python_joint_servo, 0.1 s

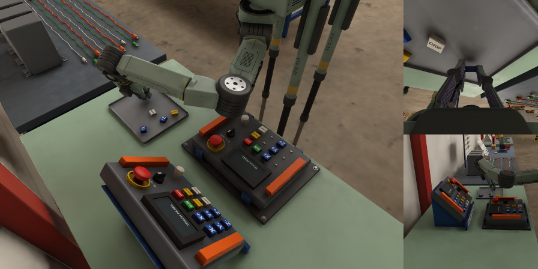R joints -35 92 81 99 63 97 85, 637 -173 36, -36 -19 -91, 47 -89 0, 24. Torso joints 572. Base. Camera 962 545 716, -41 -49 -77, -74 67 -3
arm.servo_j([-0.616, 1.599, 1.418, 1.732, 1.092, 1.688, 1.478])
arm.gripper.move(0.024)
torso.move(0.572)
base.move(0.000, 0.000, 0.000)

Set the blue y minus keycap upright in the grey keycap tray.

arm.servo_j([-0.617, 1.595, 1.422, 1.734, 1.099, 1.684, 1.479])
arm.gripper.move(0.020)
